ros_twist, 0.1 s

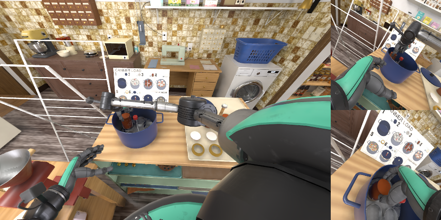R 589 -81 129, 4 2 -100, 76 -65 2, 50, tips 15 14 124, 25 79 126, 7 80 125, -10 43 56, -22 42 51. L 356 57 174, 13 -87 -47, -99 -14 -1, 90, tips 15 6 124, 21 -99 126, 4 -100 125, -12 -100 122, -28 -100 105. Base. Head -32 42. Camera 77 -44 599, 62 -39 -68, -52 -85 1

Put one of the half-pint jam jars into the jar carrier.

right_twist: {linear: {x: 0.007, y: 0.009, z: 0.005}, angular: {x: -0.11, y: -0.19, z: 0.00}}
right_gripper: {position: 0.035}
right_thumb: {thumb_x: 0.000, thumb_y: 0.000, thumb_z: 0.000}
right_index: {index_x: 0.000, index_y: 0.000, index_z: 0.000}
right_middle: {middle_x: 0.000, middle_y: 0.000, middle_z: 0.000}
right_ring: {ring_x: 0.000, ring_y: 0.000, ring_z: 0.000}
right_little: {little_x: 0.000, little_y: 0.000, little_z: 0.000}
left_twist: {linear: {x: 0.000, y: 0.000, z: 0.000}, angular: {x: 0.00, y: 0.00, z: 0.00}}
left_gripper: {position: 0.090}
left_thumb: {thumb_x: 0.000, thumb_y: 0.000, thumb_z: 0.000}
left_index: {index_x: 0.000, index_y: 0.000, index_z: 0.000}
left_middle: {middle_x: 0.000, middle_y: 0.000, middle_z: 0.000}
left_ring: {ring_x: 0.000, ring_y: 0.000, ring_z: 0.000}
left_little: {little_x: 0.000, little_y: 0.000, little_z: 0.000}
cmd_vel: {linear: {x: 0.000, y: 0.000}, angular: {z: 0.00}}
head: {pan: 0.00, tilt: 0.00}
